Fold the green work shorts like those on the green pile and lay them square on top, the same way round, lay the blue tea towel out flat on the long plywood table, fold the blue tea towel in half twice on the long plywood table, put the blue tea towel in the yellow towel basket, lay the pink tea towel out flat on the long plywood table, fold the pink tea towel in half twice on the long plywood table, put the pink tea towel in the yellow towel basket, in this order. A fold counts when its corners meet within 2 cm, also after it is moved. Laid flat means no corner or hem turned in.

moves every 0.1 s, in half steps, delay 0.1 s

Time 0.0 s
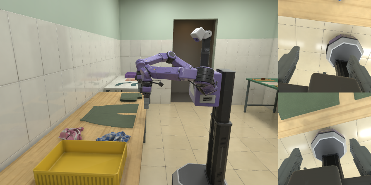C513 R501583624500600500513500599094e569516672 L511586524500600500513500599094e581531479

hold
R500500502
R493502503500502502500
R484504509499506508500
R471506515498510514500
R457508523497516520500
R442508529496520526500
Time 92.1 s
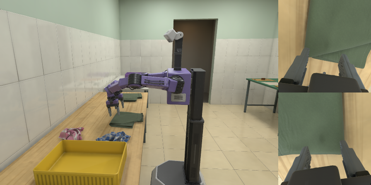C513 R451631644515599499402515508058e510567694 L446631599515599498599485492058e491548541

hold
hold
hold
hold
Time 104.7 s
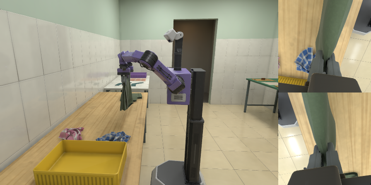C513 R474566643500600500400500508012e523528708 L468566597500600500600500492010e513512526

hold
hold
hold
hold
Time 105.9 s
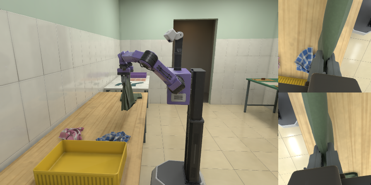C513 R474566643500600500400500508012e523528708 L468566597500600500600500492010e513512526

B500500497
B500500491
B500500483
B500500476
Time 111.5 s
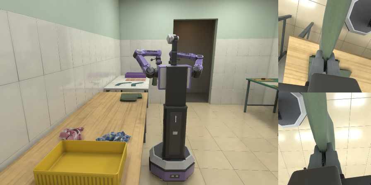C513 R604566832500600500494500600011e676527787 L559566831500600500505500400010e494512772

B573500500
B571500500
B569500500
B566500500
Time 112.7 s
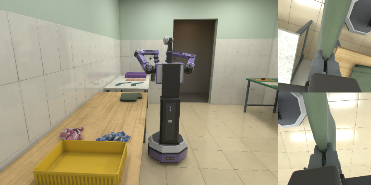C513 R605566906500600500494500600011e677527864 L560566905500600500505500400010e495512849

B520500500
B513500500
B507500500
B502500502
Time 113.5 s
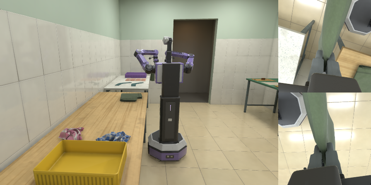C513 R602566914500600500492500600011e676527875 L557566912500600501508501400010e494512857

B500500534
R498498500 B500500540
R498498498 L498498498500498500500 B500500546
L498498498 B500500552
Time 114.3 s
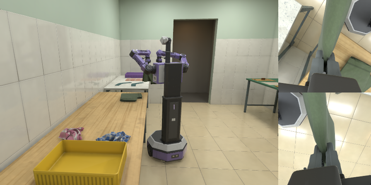C513 R569566913500600500464500593011e652527894 L526566898500600500536500407010e481512830

L498498498 B500500575
B500500578
B500500581
B500500583
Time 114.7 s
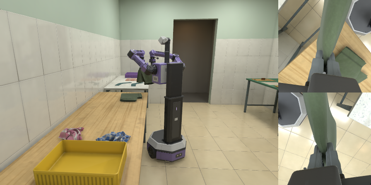C513 R543566905500600500444500583011e629527905 L504566881500600500556500417010e476512805

B500500585
R500498498502500500500 B500500587
B500500587
B500500587
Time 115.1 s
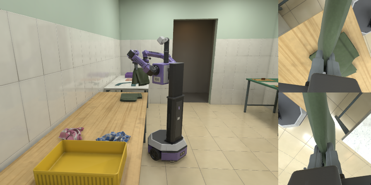C513 R514566888500600500423500564011e593527912 L484566854500600500577500436009e479512770

B500500587
B500500587
B500500585
B500500583
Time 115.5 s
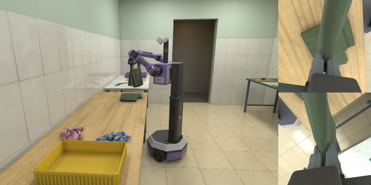C513 R495566868500600500411500545011e571527911 L473566829500600500589500454009e486512749

B500500580
B500500577
B500500574
B500500570
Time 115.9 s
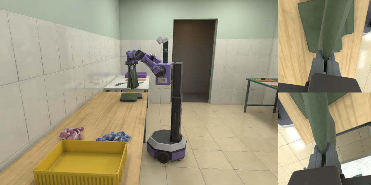C513 R480566842500600500402500521011e538527900 L469566798500600500598500479009e504512721

B500500565
R502500502 B500500560
B500500555
B500500550
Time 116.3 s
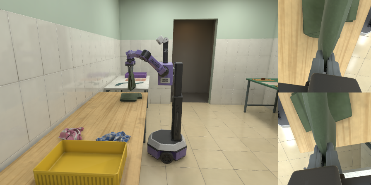C513 R473566821499600500400499503011e520527889 L471566776500600500600500497009e519512707

R502498502 B500500544
R502498502 B500500538
L502500502 B500500531
B500500524
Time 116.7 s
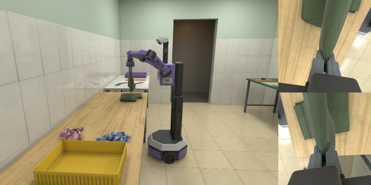C513 R471566809499600500400499492011e512527882 L473566763500600500600500507009e527512700

B500500518
R501498504 L499498504 B500500511
Re498506502
hold
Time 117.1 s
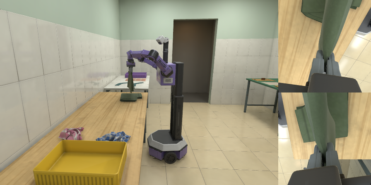C513 R471566803499600500401499488011e507527878 L475566758500600500599500512008e533512697

hold
R500500502
hold
hold
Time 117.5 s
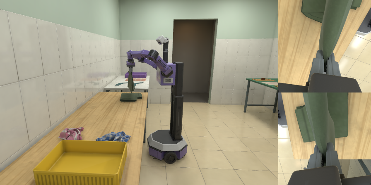C513 R471566804499600500401499488011e507528878 L475566759500600500599500512008e533512697

hold
R502498500
hold
hold
hold
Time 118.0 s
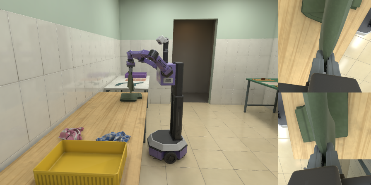C513 R471566804499600500401499488011e507528878 L475566759500600500599500512008e533512697

hold
hold
hold
hold
hold
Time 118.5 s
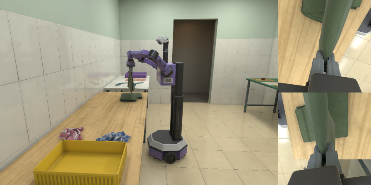C513 R471566804499600500401499488011e507528878 L475566759500600500599500512008e533512697

hold
hold
hold
hold
hold
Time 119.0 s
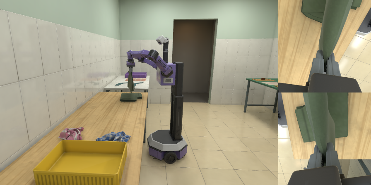C513 R471566804499600500401499488011e507528878 L475566758500600500599500512008e533512697

hold
R508498503 L508498503
R517500509 L517498509
R535500518 L535500518
R556500528 L554500528
R579502538 L576502539
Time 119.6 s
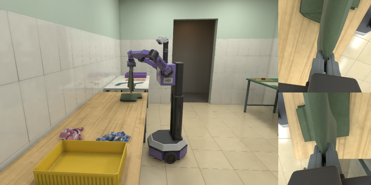C513 R475566806499600500401499488011e508527882 L479566761500600500599500512008e534511697

R595504549500502498500e537498569 L593504548500502500500e525482496
R612510558e543502578 L610510555e526480500
R623516562e551506584 L619516561e524478504
R627522564500502498500e555508582 L621522561500502498500e522476512
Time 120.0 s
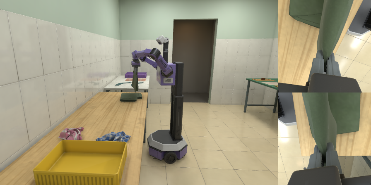C513 R491568814499600500401499489011e515527893 L494568769499600500599501511008e538508697

R623528562e556512578 L619528561e517476517
R612534556500502498500e553518570 L608534555500502498500e510480522
R599538549e549520559 L595538549
R580542542500504498500e540522549 L578542540500502498500
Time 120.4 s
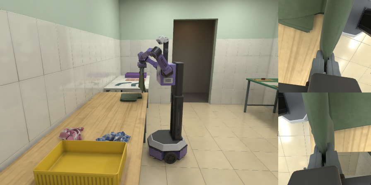C513 R507572822499600499401499489011e521529902 L510572777499600500599501510008e540505699

R565544533e532524540 L561544533
R545546524 L545548524500502498500
R530550515502502498500 L528550515
R513558508 L513558508500502500500
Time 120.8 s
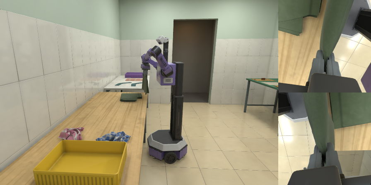C513 R517579827499600499400499491011e527533909 L519579782500600500600500509008e540503703

R502568502 L502566502
R492570501500500498500 L492570501
R482568499 L482568499500500498500
R466560498498500498500e480538497 L466560498501500496500e458530507
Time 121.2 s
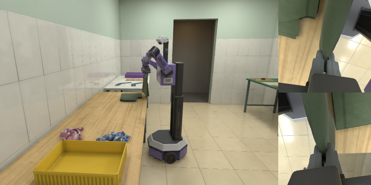C513 R516590827501600500400501492011e525538911 L519590782500600499600500509008e535504706

R448554495500500498500e475536492 L448554495
R432548492501500496500e471536489 L432548492501500496500
R424544493501500496500 L422546491501500496500
R422544493501500494500 L422544491501500494500
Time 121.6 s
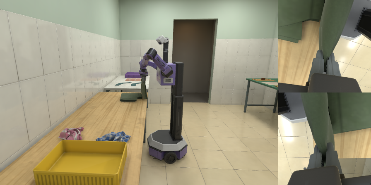C513 R507598827503600500400503491011e521543909 L510598781503600500600497508008e528510707

R426544493501500494500 L424542493501500494500
R428542494501500494500 L428542494501500494500
R428542494499500494500 L428542494501500494500
R428542494499500494500e473528477 L428542492501500494500e462546508
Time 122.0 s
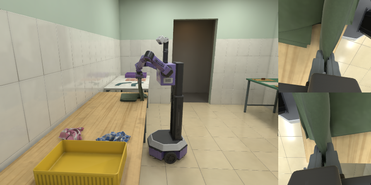C513 R496605826507600501401507491011e517547905 L498605781507600500599493508008e522516709

R428544494499500494500e473532477 L428542492501500494500
R430544494501500494500 L430544492501500494500
R430544494501500494500 L432546492501500492500
R432546494501500494500 L432548494501500492500
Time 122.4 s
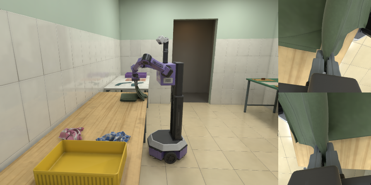C513 R486611825510599501401510491011e513550902 L489611780510600501599490508008e517522710

R432550494501500492500 L432550494501498492500
R434552495501500492500 L432550494501500492500
R434552495499500492500e474534463 L434552493501500492500
R436552495499500492500e474536461 L436552493501500492500
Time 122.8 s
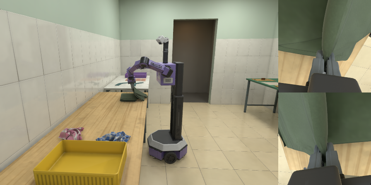C513 R476619824515599502402515492011e509554897 L478619779515599501599485508008e512529713

R436550493499500492500e475536457 L438552493501500492500
R440548494501500492500e477530456 L440548494501500492500
R442546494501500492500e478530454 L442546494501500492500
R444542494501500492500 L444542494499498492500
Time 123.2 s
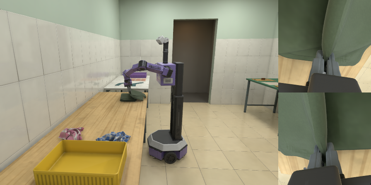C513 R466627823520598502402520491011e505559890 L469627778520598502598480508008e508538717

R448542495501500492500 L446542495500498490500
R450538497501500492500 L450538496500500490500
R454536496502500490500 L454536496502500490500
R460532497501500492500 L460530497501500492500
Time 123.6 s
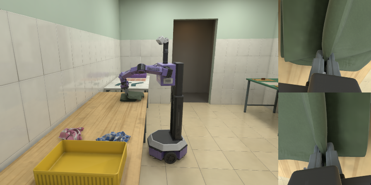C513 R458633822525597502404525492011e501563882 L460633777526597502596474508008e504547724

R464526496501500492500 L464526498501500494500
R472522497 L472522497501500494500
R478516498501500496500 L478518498
R484512499 L484514497
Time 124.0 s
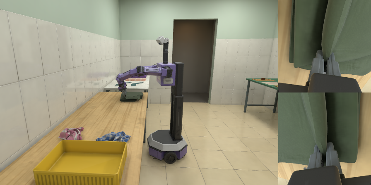C513 R453637822530595503405530492011e499566874 L455637777530595502595470508009e503555730

R488508500500500498500 L488508498500500498500
L492506499
hold
hold
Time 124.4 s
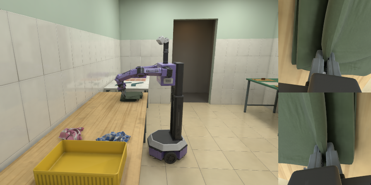C513 R451638822531595503405531492011e498567871 L454638777531595503595468508009e503558732

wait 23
R498500500500500500500 L498500500500500500500
hold
hold
hold
R496502499500500502500 L496504499499500504504
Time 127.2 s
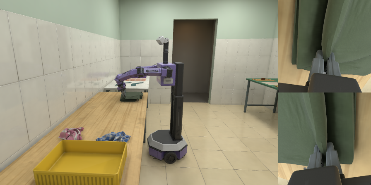C513 R451638822531595503405532492011e498567870 L454638777532595503594468508009e503558733

R496504499499500504510 L494508499499500506510
R492504499499500508504 L490506498498500510506
R490502500498500512510 L490502500498500512510
R488496500498502514500 L488498500498500514500
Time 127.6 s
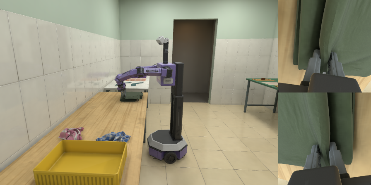C513 R450639822530595503405530492016e498567871 L453639776530595502595470508018e503558732

R486494500500502514513 L486496500497500516521
R484494497500500514500 L482496499499500516500
R480496499500500514513 L480496499499500516513
R478494498499500516500 L478494498499498516500
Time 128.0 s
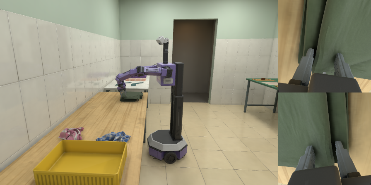C513 R448638822523597502403523492042e499566873 L451638776523597501597477508041e503555731

R478492498497500516506 L478492498500500514506
R480490499498500514500 L480490499498500512500
R482486499498500510500 L482484497498500510503
R484478497501500508500 L484478497499500508500
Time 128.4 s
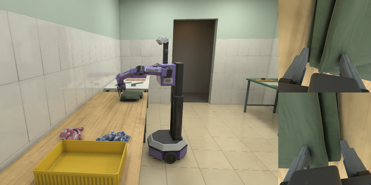C513 R445637821515599501401515492061e499565875 L447637776515599501599485508060e503553730

R484470497501500506506 L486470498499500506503
R488464498499500506500 L488464500501500506500
R492458499499500506505e499486506 L492458501501500506505
R500452500499500506500 L500452500501500506500
